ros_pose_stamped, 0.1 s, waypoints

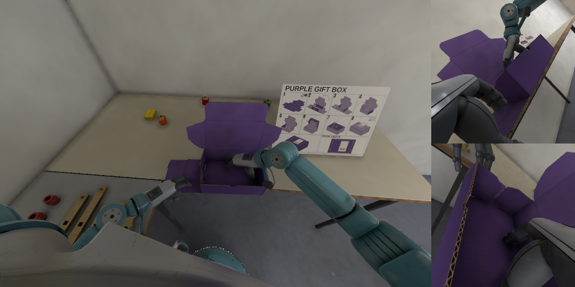R 459 16 795, 1 2 -100, 25 97 2, 96, tips 15 -8 122, 21 105 125, 4 106 125. L 316 208 798, 46 -28 -84, -73 43 -54, 62, tips 15 -9 125, 21 -85 125, 4 -86 125. Base. Head 17 50. Camera 149 22 1335, 61 19 -77, 30 -96 0
right_pose: {position: {x: 0.4588, y: 0.0157, z: 0.7955}, orientation: {x: 0.127, y: 0.992, z: 0.011, w: 0.005}}
right_gripper: {position: 0.0960}
right_thumb: {thumb_x: 0.0155, thumb_y: -0.0083, thumb_z: 0.1225}
right_index: {index_x: 0.0211, index_y: 0.1048, index_z: 0.1245}
right_middle: {middle_x: 0.0040, middle_y: 0.1060, middle_z: 0.1252}
left_pose: {position: {x: 0.3157, y: 0.2079, z: 0.7976}, orientation: {x: -0.475, y: 0.834, z: -0.243, w: 0.138}}
left_gripper: {position: 0.0620}
left_thumb: {thumb_x: 0.0151, thumb_y: -0.0085, thumb_z: 0.1247}
left_index: {index_x: 0.0213, index_y: -0.0855, index_z: 0.1255}
left_middle: {middle_x: 0.0042, middle_y: -0.0856, middle_z: 0.1250}
base: {forward: 0.0000, left: 0.0000, turn_left: 0.000}
head: {pan: 0.300, tilt: 0.873}

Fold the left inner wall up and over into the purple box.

right_pose: {position: {x: 0.4569, y: 0.0141, z: 0.7859}, orientation: {x: 0.128, y: 0.992, z: 0.001, w: 0.001}}
right_gripper: {position: 0.0952}
right_thumb: {thumb_x: 0.0174, thumb_y: -0.0080, thumb_z: 0.1236}
right_index: {index_x: 0.0211, index_y: 0.1062, index_z: 0.1243}
right_middle: {middle_x: 0.0031, middle_y: 0.1096, middle_z: 0.1254}
left_pose: {position: {x: 0.3498, y: 0.2164, z: 0.7871}, orientation: {x: -0.456, y: 0.846, z: -0.243, w: 0.132}}
left_gripper: {position: 0.0625}
left_thumb: {thumb_x: 0.0152, thumb_y: -0.0079, thumb_z: 0.1247}
left_index: {index_x: 0.0213, index_y: -0.0857, index_z: 0.1255}
left_middle: {middle_x: 0.0042, middle_y: -0.0858, middle_z: 0.1250}
base: {forward: -0.0001, left: 0.0000, turn_left: 0.000}
head: {pan: 0.288, tilt: 0.865}
